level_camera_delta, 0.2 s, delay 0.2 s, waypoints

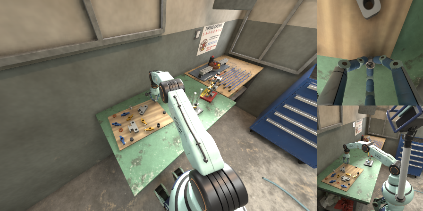R -31 673 706, 0 100 0, -21 0 98, 18, tips 0 -15 147, 15 9 147, -16 9 146. Base. Head -37 47. Camera 709, 0 73 69, 100 0 0

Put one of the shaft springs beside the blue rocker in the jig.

R500493500499500500485t500506497i492495496m507496497 B500500500
